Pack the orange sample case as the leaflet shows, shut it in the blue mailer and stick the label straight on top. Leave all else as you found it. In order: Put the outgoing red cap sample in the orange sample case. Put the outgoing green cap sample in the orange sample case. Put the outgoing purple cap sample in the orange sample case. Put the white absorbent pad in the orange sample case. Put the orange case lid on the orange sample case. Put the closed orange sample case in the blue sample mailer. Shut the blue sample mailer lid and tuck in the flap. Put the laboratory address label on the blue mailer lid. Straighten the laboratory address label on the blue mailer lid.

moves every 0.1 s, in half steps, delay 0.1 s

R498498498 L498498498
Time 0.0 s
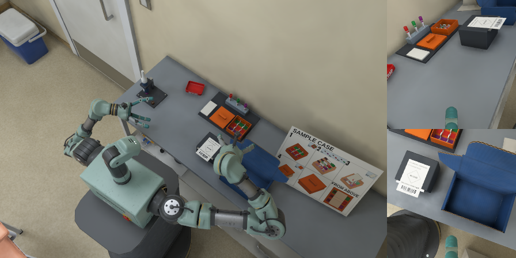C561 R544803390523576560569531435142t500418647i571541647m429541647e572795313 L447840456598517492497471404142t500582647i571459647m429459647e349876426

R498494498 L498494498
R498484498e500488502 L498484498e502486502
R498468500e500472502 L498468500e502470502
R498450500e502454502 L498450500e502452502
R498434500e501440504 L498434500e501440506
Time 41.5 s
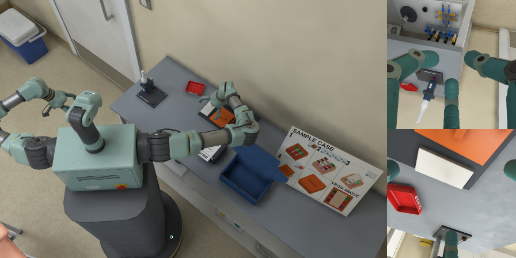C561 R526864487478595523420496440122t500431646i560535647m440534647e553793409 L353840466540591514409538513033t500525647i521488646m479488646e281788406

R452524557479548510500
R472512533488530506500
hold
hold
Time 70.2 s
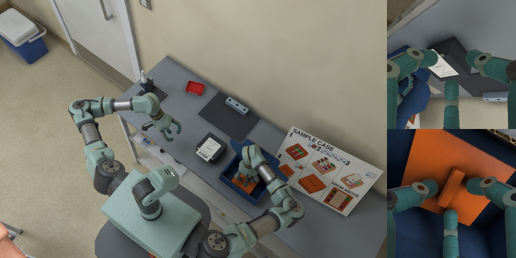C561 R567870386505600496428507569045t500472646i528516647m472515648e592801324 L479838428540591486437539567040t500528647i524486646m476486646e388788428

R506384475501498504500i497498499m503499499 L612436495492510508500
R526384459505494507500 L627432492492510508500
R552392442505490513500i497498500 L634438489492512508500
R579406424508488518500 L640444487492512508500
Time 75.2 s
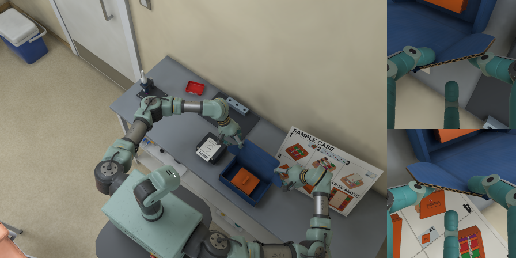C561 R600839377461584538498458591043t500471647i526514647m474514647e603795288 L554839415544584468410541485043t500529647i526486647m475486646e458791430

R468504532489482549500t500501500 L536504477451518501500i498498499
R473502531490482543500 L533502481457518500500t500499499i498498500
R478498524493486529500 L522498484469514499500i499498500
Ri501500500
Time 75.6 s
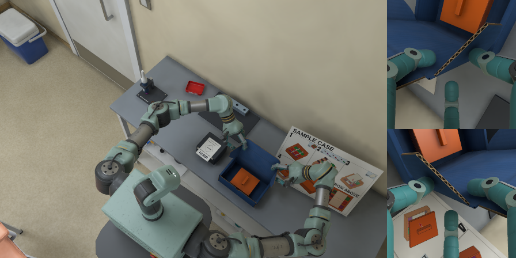C561 R596840381439574529501464593043t500470647i523515646m474514647e602796300 L559840412540574446408536482042t500531647i523485646m475486646e468795425

Rt500503499 Lt500497499
Ri502499501 L497496493i501500500
hold
Rt500503499 Lt500497500
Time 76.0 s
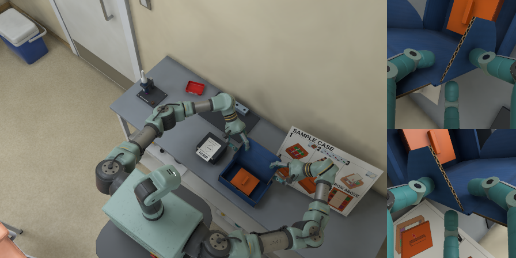C561 R595840382434571527500465594043t500470647i525515647m474514647e601796302 L560840411538571441408535483042t500530646i524484647m475486646e470795424

Li501500500
R496496499501500496500 L496498499502498500500t500497500i501501500
R505494487504508482500t500503499 L483496504518492500500
R514492474510512465500 L469492509535486498500t500497499
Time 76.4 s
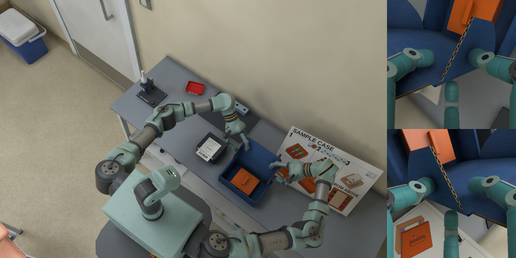C561 R595840382435571527500465594043t500470647i526514647m474514647e602796302 L560840411538571441408535482042t500529647i525485647m475486646e469795424

R522488468514506456500 L461488518546494494500
R525484471516492456500t500503499 L463484520547508492500
R519470480514478466500t500502499 L471472518534522493500
R516456485509472479500 L480456516521530497500
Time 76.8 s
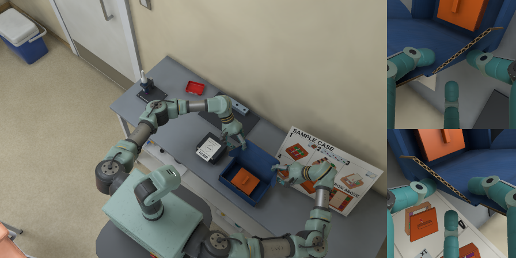C561 R599839378450581533494459591041t500473646i526514647m474514647e604794292 L556839414541581458409541488041t500527646i525485647m475486646e461792429

R518434484505474489500t500498501 L476434517511528498500t500502501
R524416477504476493500 L471416520509524496500
R524414475515470487500 L469414520515530487500
R517422479528458478500 L472424516526540477500
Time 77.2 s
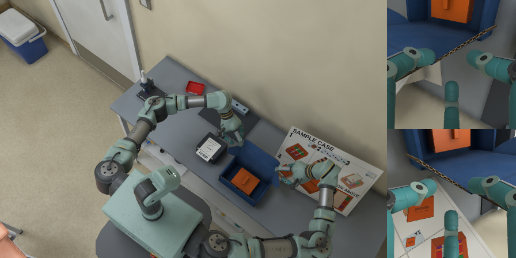C561 R603831376452583529479457588042t500472647i526514647m474514647e605787292 L553831417537583459409542504042t500528647i525485647m475486646e460785431

R507440487537448472500t500499500 L483442511536552469500
R502456498542442467500 L493456505541558464500
R499466504545440465500 L502466502543562463500e494502501
R496472509547438466500 L506472499541562462500
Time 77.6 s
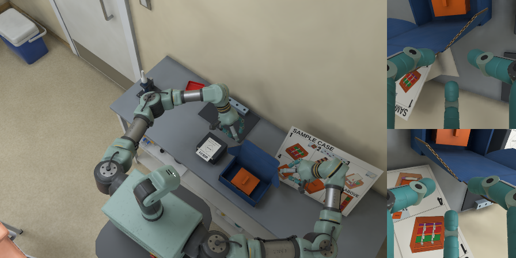C561 R604822374456584532456449574043t500471647i526514647m474514647e606784289 L551822418539584463419551529042t500529647i525485647m475486646e458783432

R494474509547438466500 L506474499542562460500
R492476508547438466500 L507474497542562460500
R492476506547440466500 L505476497544562461500
R492474508547440466500 L505476497544560461500
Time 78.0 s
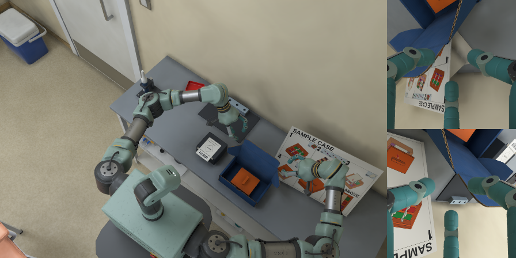C561 R605819375460583539425446538043t500471647i526514647m474514647e606783286 L552818419546583468448554566042t500529647i525485647m475486646e456786432

R494474509547440466500 L507476497543560463500
R494476509544442467500 L507476497541558462500
R494478507540448470500 L506478499536552467500
R495482505532456475500 L504482499531544472500
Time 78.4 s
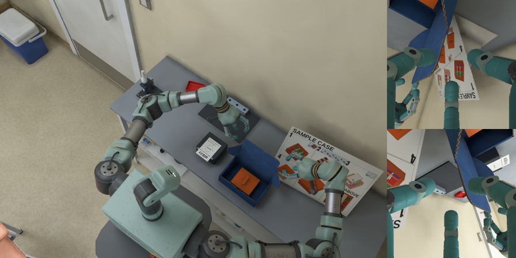C561 R604815377461580546410456501043t500471647i526514647m474514647e606783283 L554815419552580470482544588042t500529647i525485647m475486646e455789432

R495486503522470483500 L500486498521530480500
L498492498513518489500
hold
hold
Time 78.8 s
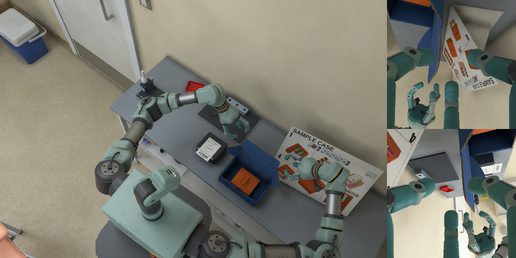C561 R604813378461578549408465482043t500471647i526514647m474514647e606783283 L555814418556578471501535594042t500529647i525485647m475486646e455791431

hold
hold
R468502515 L518502473
R441510532 L540510452
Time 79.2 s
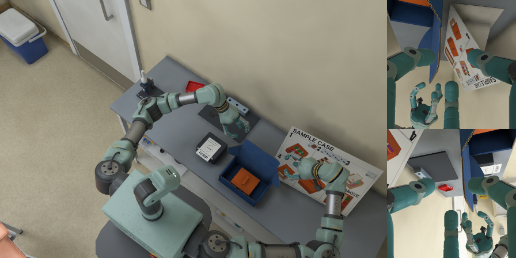C561 R604813378461578549408465481043t500471647i526514647m474514647e606783283 L555813418556578471501534594042t500529647i525485647m475486646e455791431

R426524545 L555522439
R432536546500498500500 L558534445500500500500
R453542536500492498500 L545542463500506500500
R471542528502482498500 L532544478502516498500
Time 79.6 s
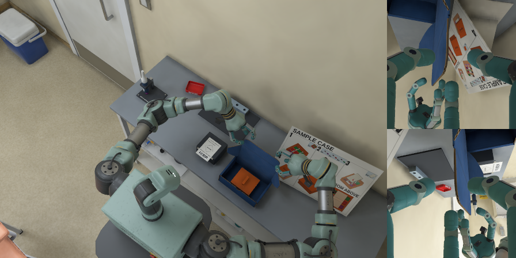C561 R594818384460578549408465480043t500471647i526514647m474514647e606787287 L563818410555578470502535594042t500529647i525485647m475486646e463793427

R485530519505464497500 L519534490503536497500
R489518514505446495500 L510518494505552495500
R490504508510434492500 L506506493510566492500
R487498505515432487500 L502498492515568489500
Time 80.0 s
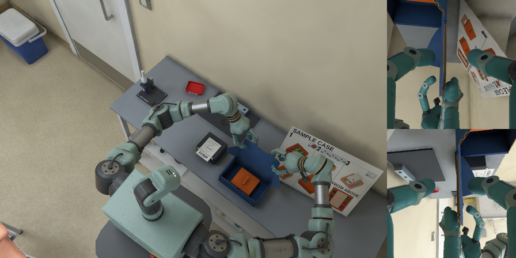C561 R592822387452578541414468460043t500471647i526514647m474514647e605787294 L566822409549578461522532592042t500529647i525485647m475486646e469795424

R483496494528444478500 L495496485528558478500
R477498483541458466500 L487496477541544466500
R471500473552470459500 L478500470549530456500
R470502469558478454500i500500499m501501500 L473502467554524451500m500499500
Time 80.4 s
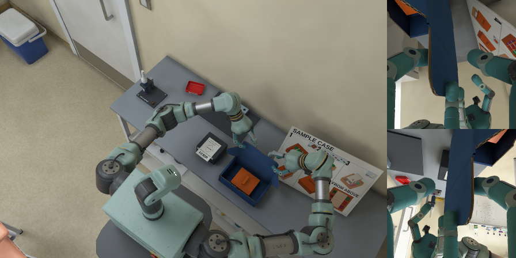C561 R590823386452578541424488436043t500471647i525515647m473513647e605787292 L566822406549578461549512586042t500529647i525484647m474487646e469797423

R470506471558480452500 L473506467558520452500
R471512473559482450500i500498499 L474512470560518452500i500503500
R475516476557484447500m503503500 L478518472564516455500i500504500m502498500
R476522478556486445500i500496500 L481522473565514457500i500505500m503497500e453586473
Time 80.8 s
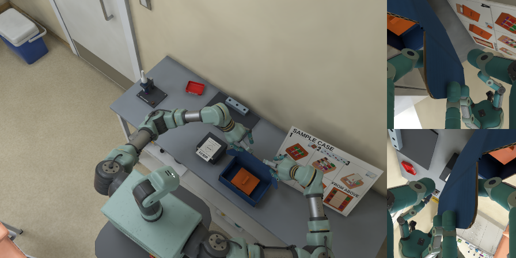C561 R586824382466573559433526431044t500471647i525517646m473512647e604791277 L562824402565573478556475579044t500529647i525482647m473487646e460808423

R476524478554490443500i500495500m504504500 L481524475567510458500i500506500
R476524480553494440500i500495500m504504500 L483524476569506458500m503496501
R478528481553496438500m504504500 L483528478569502458500i500505499m503496500
R479530485553498438500m504505500 L486530480569500460500
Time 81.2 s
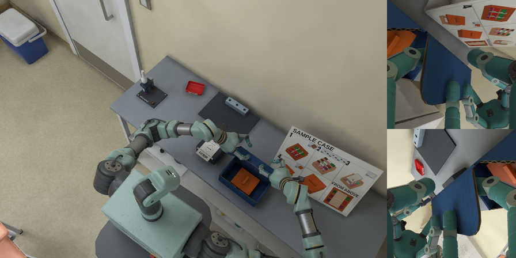C561 R584827380484562577448561440043t500471647i525514647m474513647e602793264 L560827399578562498550439562042t500529647i526486647m474487647e453821418

R480534489553500440500i500497500m504505500 L489534483569498460500m503496500
R481534494552500444500m505505500e450592450 L492534488566498462500i499503499
R484530496548500451500m505506500e436614457 L494530492560498462500m502496500
R489526495542500460500i499500500e421630459 L495524495549498466500i499502499
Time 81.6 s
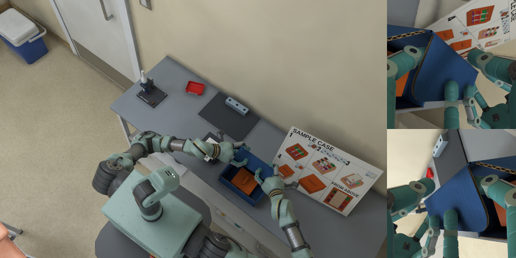C561 R582831379499543591470586459041t500471647i526512647m477513646e596804257 L560832398589543516535414537042t500529647i526487647m475485647e446834409

R495518495529502472500m501506500e429610470 L495518495534498475500i498501500
Ri498501499e449576482 L497510497520498486500
R505496497492504506500m498505501e488522506 L498494502492500506500i498500500
R504482499469502528500i498501499m498505501e527472527 L499480504466500525500
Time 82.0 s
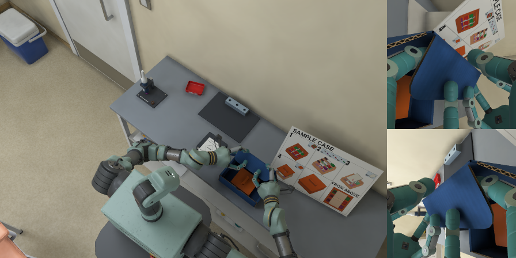C561 R582833378503531595480593470041t500471647i525513646m477515646e587816253 L559834397592532522526407525042t500529647i525487647m475485646e442839405

R508470502456500548500 L500468508443502534500
R507464504451498561500m499504501 L500462510431504534500i499500499
R509464504456498568500m499503500 L499462512426502528500m501499500e535430555
R511462505461502573500 L501462515421498523500i499500499e526438547
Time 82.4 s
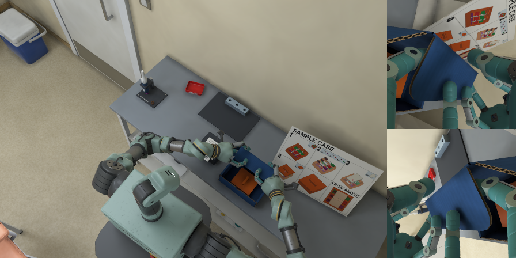C561 R584830379492551586457576451043t500471647i524515646m475517647e595807259 L560830399586551508540424551042t500529647i525486646m476483647e448829413

R511464507469506575500i501500500m500502500 L500464516420494517500m500501501e519452535
R511468507475510572500m501501500 L502468517426490512500m499502500e513464525
R507476506484510554500m501500500 L499476512445490508500
R503482503491506533500 Li500501500
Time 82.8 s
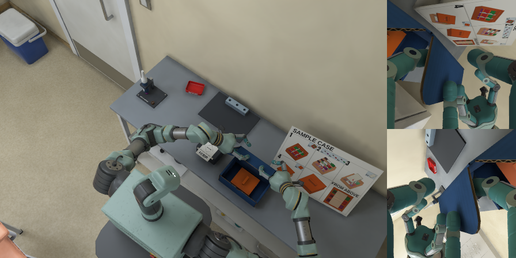C561 R586826380475557578432548444043t500471647i525515646m475518647e598804264 L561826400581557490543452577042t500529647i524486646m475485647e450823417

Rm500498500
R498494500m500497500 Li501500501
L498496500498500500500
hold
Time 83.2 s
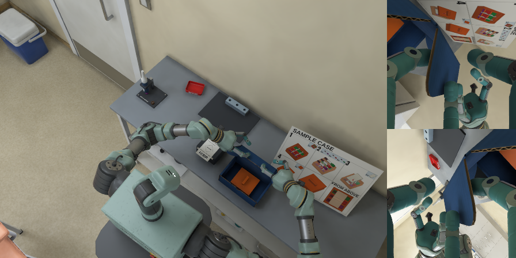C561 R586825380472557578429542444042t500471647i525515646m475515647e598804265 L561825401581557488542458580042t500529647i525486647m475485647e450822418

hold
R509496488498502502500t500496500i504502501m496502500 L472494516494498501500t500504500i503498500m496499500
R520492476497502505500t500487500i511506501m489506500 L449490536488496506500t500512500i510494500m489494500
R533490462494502507500t500485500i514508500m486508500 L434486555480490518500t500516500i514492500m486492500
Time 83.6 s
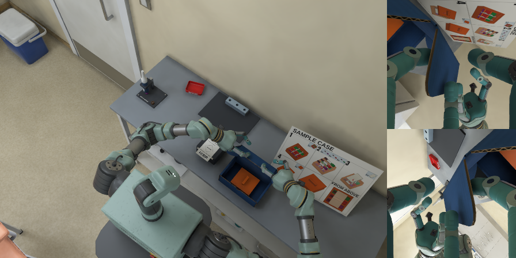C561 R587825379472557577428541444050t500467647i528516647m472516647e598803264 L559825403581557487542460582049t500533647i528484647m472484647e448822419

R540488460493502511500t500488500 L440482564472484533500i511493500
R549488464493500513500 L458484566469480546500
R558490472494498517500 L477488565467476556500
R566492482493494521500 L491494559466474560500m499500500
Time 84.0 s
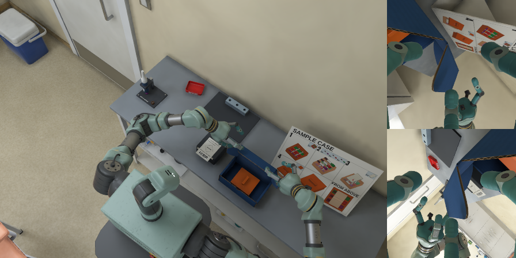C561 R594824374469558575426535443074t500455647i539523646m461523647e598800260 L551824412570570484540480589074t500545647i538478647m461477647e445810427

R567492493494492525500 L500500555465472562500
R563494502494490527500 L507508549465472562500
R555494509493490529500 L515518542465472562500
R536496514493488529500 L523528532467472562500
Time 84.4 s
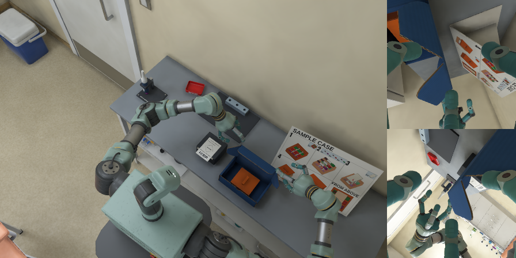C561 R604823373458556572425523439075t500455647i539523646m461523647e600800266 L552825420548585479529508595074t500545647i539477647m461478647e456795430

R518498519493490529500 L532536524468474560500
R502502519494490527500 L533538518472478553500
R496502518495492523500 L528534512478480544500
R493500513496494516500 L517522508485486529500
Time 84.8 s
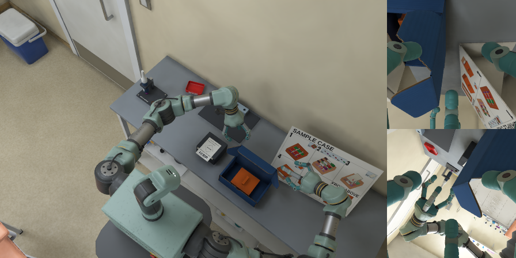C561 R606824376447551568425510434075t500455647i539523646m461523647e601801275 L556831423525592469512529595074t500545647i539477647m461478647e473786424

hold
hold
hold
L496498499
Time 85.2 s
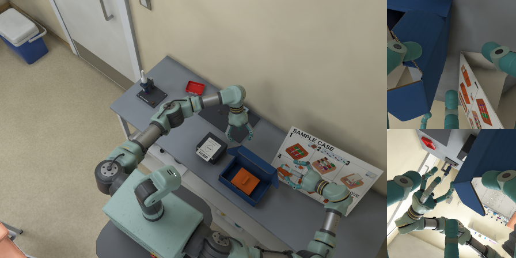C561 R605824377444549566426507433075t500455647i539523646m461523647e601802277 L557833423519592466506533594074t500545647i539477647m461478647e478785421

R496498499
hold
R496502499 L498502498
R494522501507494495500 L498522498502504498500
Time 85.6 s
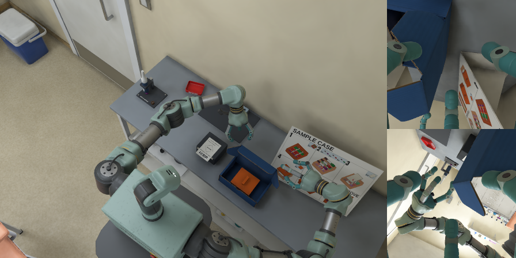C561 R606824377444549566426507433075t500455647i539523646m461523647e601802277 L558833423519592467506533594074t500545647i539477647m461478647e478785421

R488544499512490491500 L501546496504506499500
R484556498509490490500 L498558491504508499500
R480556498497498493500 L495556485
R475540494482510500500 L487538475500500498500
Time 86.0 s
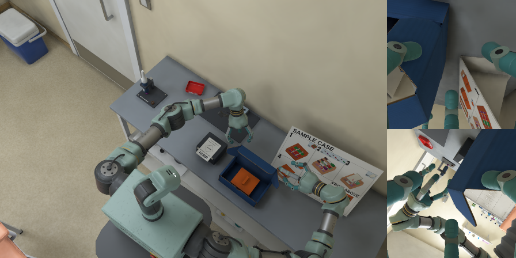C561 R604831377443549566429512430075t500455647i539523646m461523647e600805277 L558840423519593467509531595074t500545647i539477647m461478647e479789419

R467526491468520507500 L481522465498492498500
R460516487462526516500 L477510456495486497500
R456512488463526520500 L479504448495482497500
R451512491472524524500 L486504444493482494500
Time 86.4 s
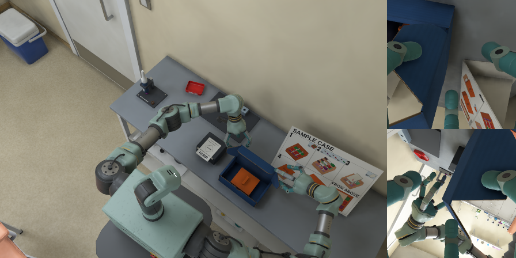C561 R600835375447557563422497437075t500455647i539522646m461523647e600804274 L556844417521592467505532594074t500545647i539478647m461478647e474793422

R448512494483518523500 L495506441495484495500
R446510494494510517500 L499510442497486493500
R445510491504502509500i500501501 L500512445502490490500
R446512484513490499500 L493518451507494487500
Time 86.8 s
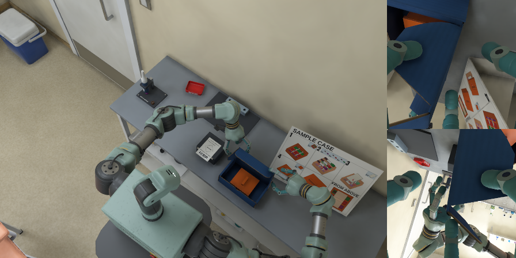C561 R593837374446556563419485444075t500455647i540522646m461523647e598806271 L556845409526591468499534594074t500545647i539479647m461478647e470797423

R448516474521480490500 L485522458509498486500
R452520469524472483500 L479526466512502484500i499497500
R456524467527468480500i499502500 L478530470514504485500
R460530468528468476500 L479532475514504483500
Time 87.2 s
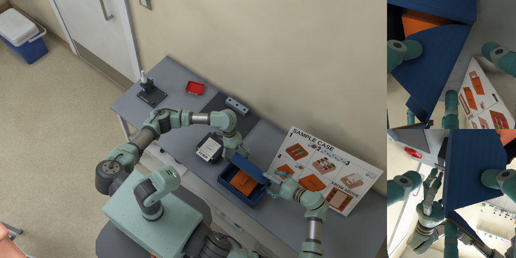C561 R586840370442552563425496434075t500455647i540522647m460522647e596808267 L554849404533590473501528596075t500545647i540478647m461478647e464803423

R462534471528466476500 L483536478514502483500
R463536471529466474500i498502500m502501500 L484536482515502481500i499498499
R465536474524468475500 L485536486511502480500
R472530479519474478500m503500500 L484530490498510475500
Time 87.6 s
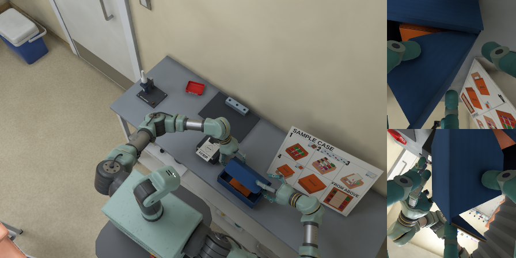C561 R581845366438551560438515423076t500455647i539523647m459523647e595810264 L552855401541589479505521598075t500545647i540477646m461478647e458810423

R479524485514482483500m504500500 L484522496480520469500i498499500
R486516491509488488500 L484516500469526464500
R489510493506490491500 L483516502464528461500
R493508494504494493500i499500500m505500500 L485518503467522464500i498499501
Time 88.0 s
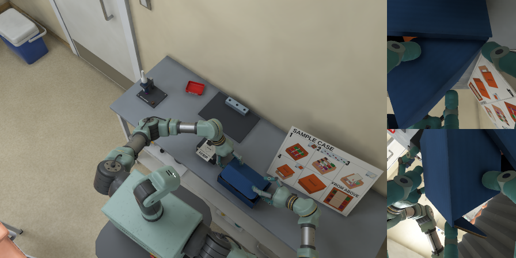C561 R579848364437552558446524420076t500455647i539524647m459523647e594811263 L550857400549581467517528594075t500545647i539477646m461478647e452816421

R495506495503496495500 L489520504474512470500
R497502495503498497500 L493516503484506478500
R497500497m505499500 L496510501491502488500
Ri499499500m506499500
